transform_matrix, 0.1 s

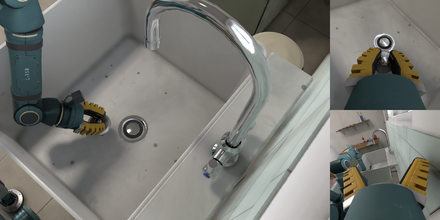R 460 -89 657, 2 100 -7, 99 -3 -11, 87. L 149 537 85, 56 58 -59, 72 -70 0, 18. Camera 509 352 975, -25 33 -91, 77 64 3
right matrix: 0.110 0.994 0.019 0.460 0.067 -0.027 0.997 -0.089 0.992 -0.109 -0.070 0.657; gripper: 0.087
left matrix: 0.411 0.719 0.561 0.149 0.423 -0.695 0.581 0.537 0.807 -0.001 -0.590 0.085; gripper: 0.018

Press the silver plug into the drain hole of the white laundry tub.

left matrix: 0.411 0.719 0.561 0.157 0.424 -0.695 0.580 0.545 0.807 -0.001 -0.590 0.082; gripper: 0.012
